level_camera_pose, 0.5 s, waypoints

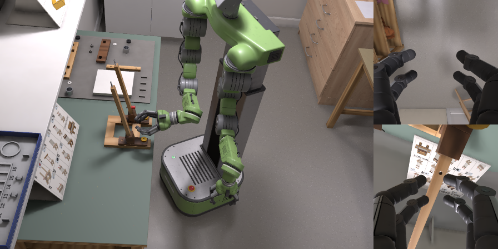R -78 1438 1221, -96 26 -10, 18 33 -93, 24, tips 18 -21 146, 18 19 146, -18 19 146, -18 -19 146. L 319 1592 944, 0 100 0, 100 0 -3, 59, tips 19 38 146, 18 -38 146, -18 -38 146, -18 38 146. Base. Camera 1579, 7 76 65, 100 -10 0
R480859555404526490518533407024t500500500i500500500m500500500r500500500 L580898486500600500600500497059t500500500i500500500m500500500r500500500 B500500500

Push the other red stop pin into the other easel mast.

R482858562417552479555568452028t500498500i500501500m500501500r500499500 L580898486500600500600500496060i500499500r500501500
